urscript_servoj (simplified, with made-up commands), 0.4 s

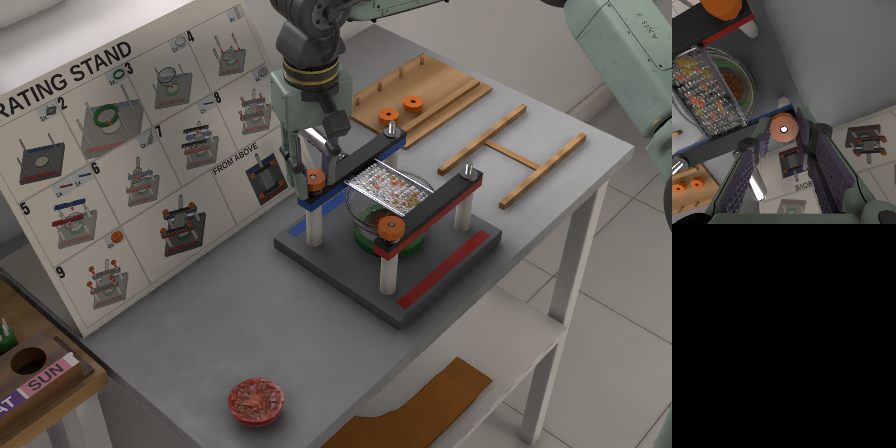R joints 9 112 -81 100 -66 94 -80, 570 341 139, 0 0 -100, 12 99 0, 29. Torso joints 583. Base. Camera -204 772 882, 63 -38 -68, -51 -86 0
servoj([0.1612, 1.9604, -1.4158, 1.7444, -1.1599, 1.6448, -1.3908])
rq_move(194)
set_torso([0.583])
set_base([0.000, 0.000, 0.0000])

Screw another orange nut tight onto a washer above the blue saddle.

servoj([0.1624, 1.9680, -1.4219, 1.7453, -1.1543, 1.6385, -0.4230])
rq_move(210)
set_base([0.000, 0.000, 0.0001])
